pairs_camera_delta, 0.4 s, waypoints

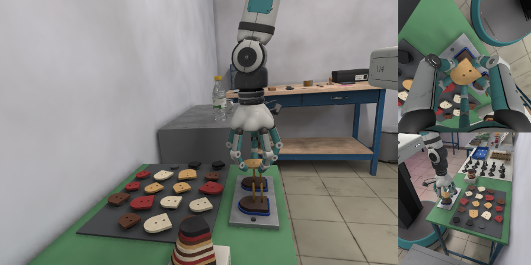R 136 74 580, 9 96 26, -29 27 -92, 50, tips 0 -34 146, 33 -11 147, 20 27 146, -19 25 145, -33 -11 146. Base. Camera 303, -9 -96 -26

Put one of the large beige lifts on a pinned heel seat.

position x=+2 y=+14 z=+4 grip=-15 thumb thumb_x=+0 thumb_y=+10 thumb_z=-4 index index_x=-14 index_y=+4 index_z=-6 middle middle_x=-2 middle_y=-11 middle_z=-4 ring ring_x=+2 ring_y=-8 ring_z=-3 little little_x=+14 little_y=+2 little_z=-5
